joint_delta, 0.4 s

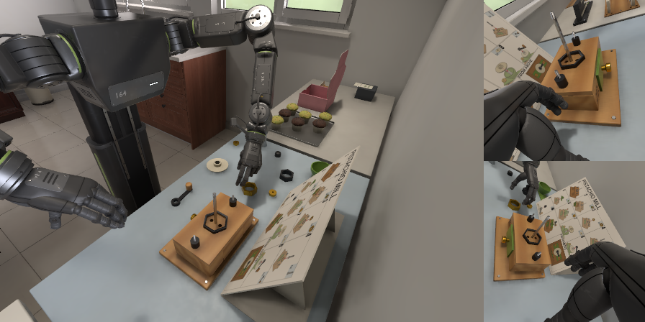R joints 117 89 -113 114 109 -60 -28, 437 -345 272, 0 1 -100, 66 75 0, 81, tips 13 -10 103, 18 89 104, 3 90 105, -11 90 102, -24 88 86. L joints 106 27 -145 100 -1 9 118, 473 58 102, -24 -17 -95, -59 81 0, 66, tips 13 0 104, 20 -79 105, 6 -78 105, -8 -34 55, -18 -33 50. Torso joints 769. Base. Camera 771 -409 591, -42 67 -62, 83 56 4

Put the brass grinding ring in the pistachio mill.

R500501500500500500499500 L397533579301399777435501t500500500i500500500m500500500l500500500 B500500500
